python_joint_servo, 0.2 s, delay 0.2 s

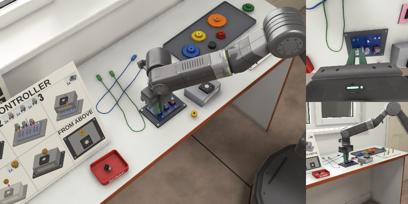R joints -40 54 57 0 69 -130, 589 364 780, 0 0 -100, -17 -98 0, 11. Torso joints 305. Camera 64 1062 1980, 37 -47 -80, -79 -61 0
arm.servo_j([-0.703, 0.941, 0.991, 0.002, 1.206, -2.266])
arm.gripper.move(0.011)
torso.move(0.305)

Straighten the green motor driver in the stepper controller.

arm.servo_j([-0.705, 0.955, 0.992, 0.002, 1.192, -2.264])
arm.gripper.move(0.008)
